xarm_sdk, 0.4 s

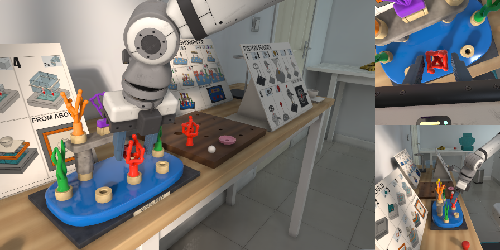R 524 203 945, 36 -11 -92, -30 -95 0, 47. Base. Camera 164 491 1161, 60 -73 -34, -77 -64 4
arm.set_servo_cartesian([524.3, 203.0, 945.2, -179.7, -22.4, -17.6])
arm.set_gripper_position(362)
base.move(0.0, 0.0, 0.0)

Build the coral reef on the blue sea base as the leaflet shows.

arm.set_servo_cartesian([518.7, 205.0, 959.4, -179.6, -22.3, -17.6])
arm.set_gripper_position(423)
base.move(-0.1, 0.0, 0.0)
